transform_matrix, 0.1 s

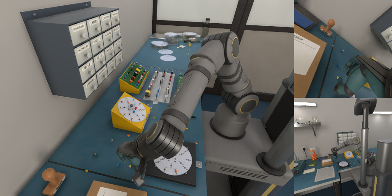R 411 317 34, -1 0 -100, 90 -44 -1, 12, tips 14 22 91, 14 57 92, 5 36 62. Base. Camera 300 583 488, 18 -80 -58, -97 -22 1
matrix: 0.440 0.898 -0.008 0.411 0.898 -0.440 -0.002 0.317 -0.005 -0.006 -1.000 0.034; gripper: 0.012; thumb: 0.014 0.022 0.091; index: 0.014 0.057 0.092; middle: 0.005 0.036 0.062
base: 0.000 0.000 0.000

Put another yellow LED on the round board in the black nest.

matrix: 0.277 0.961 0.000 0.474 0.961 -0.277 0.003 0.334 0.003 -0.001 -1.000 0.029; gripper: 0.013; thumb: 0.014 0.021 0.091; index: 0.014 0.057 0.091; middle: 0.005 0.037 0.062
